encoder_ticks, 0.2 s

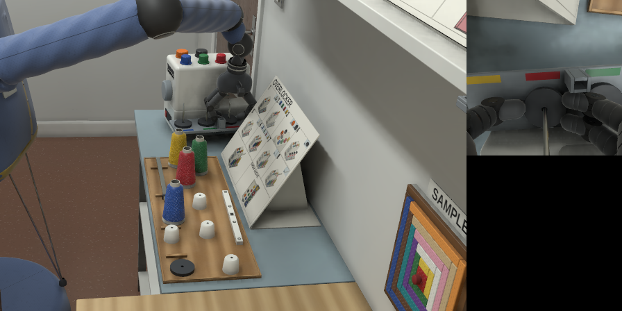R joints 115 5 -111 85 -65 30 -20, 779 179 74, -6 13 -99, -97 -24 2, 44, tips 0 -35 159, 15 31 160, -15 32 160. Torso joints 468. Base. Camera 786 -1751 905, 1 90 -45, 100 3 8
3353,2101,784,3016,1304,2392,1816,44,0,-35,159,15,31,160,-15,32,160,468,0,0,2048

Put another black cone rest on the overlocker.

3356,2101,785,3015,1301,2395,1814,47,0,-37,163,15,33,160,-15,34,160,468,0,0,2048
